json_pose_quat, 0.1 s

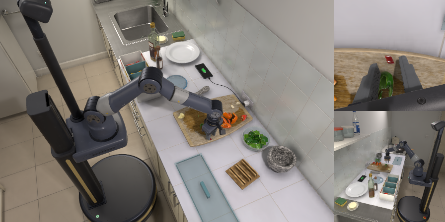R 588 -258 53, 0 -1 -100, -94 -35 0, 31. Base. Camera 118 -925 1226, 21 60 -77, 93 -37 -4
{"arm": {"position": [0.588, -0.258, 0.053], "rotation": [0.002, 0.823, -0.568, 0.003], "gripper": 0.031}, "base": [0.000, 0.000, 0.000]}

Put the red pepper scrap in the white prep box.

{"arm": {"position": [0.588, -0.258, 0.035], "rotation": [-0.001, 0.823, -0.568, 0.005], "gripper": 0.027}}
